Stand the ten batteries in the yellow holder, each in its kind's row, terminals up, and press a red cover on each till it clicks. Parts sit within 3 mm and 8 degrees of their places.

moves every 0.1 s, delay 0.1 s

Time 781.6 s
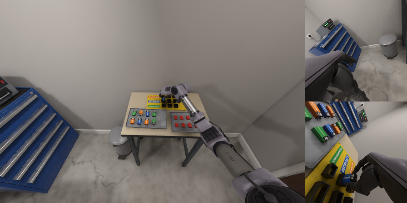C544 R523647414497586551403486519010t514529624i522563625m505545562r488543556l472540551e574626313 L401666230500600500566500425096t515512623i526395624m505394625r484394622l460398603e465658161 E459545

hold
R501505499
hold
Rt505517495i498484494
Rt502506499i500494499
Rt500499500i500501500
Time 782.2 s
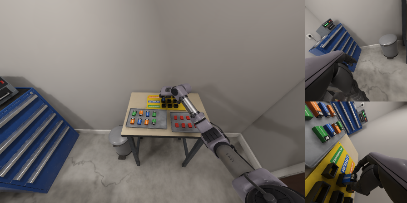C544 R523647414497586551403486519010t514529624i522563625m505545562r488543556l472540551e575626313 L401666230500600500566500425096t515512623i526395624m505394625r484394622l460398603e465658161 E459545

hold
Rt500499500
Rt500499500i500500499
Rt500497500i500502500
Rt500496500i500504500
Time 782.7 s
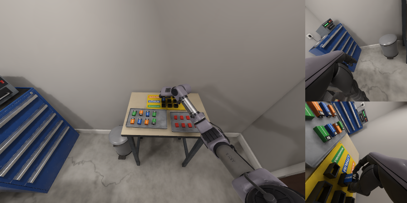C544 R523648414497586550403486519014t513527624i522566625m505545562r488543556l472540551e574626313 L401666230500600500566500425096t515512623i526395624m505394625r484394622l460398603e465658161 E459545

hold
R500500500t501498500i500502500m500499503r500499502l500499502
R500499500m500499506r500498506l500499504
R500492500t501499500r500497507l500499504
R500485500499500500500i500501500m500500506r500498506l500499505
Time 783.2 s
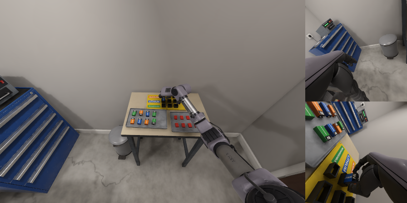C544 R523648414497586550403486519018t514523624i522569625m505544566r488541560l473539554e574626313 L401666230500600500566500425096t515512623i526395624m505394625r484394622l460398603e465658161 E459545

R501483501496499501500t501500500m500500506r500499504l500499504
R502486502493498501500r500500503l500499504
R507490503491497501500m500500503
R512495503490497501500
R515499502491498501500
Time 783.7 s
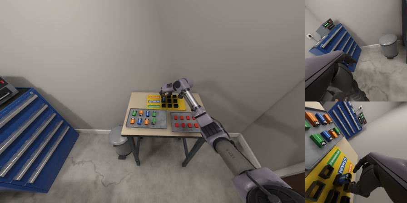C544 R525641414495591540402487517019t515523624i523570625m505544573r489540566l473538559e573620318 L401666230500600500566500425096t515512623i526395624m505394625r484394622l460398603e465658161 E459545

R513501501493499501500
R507502500
R502506500
R501519499
R501531497
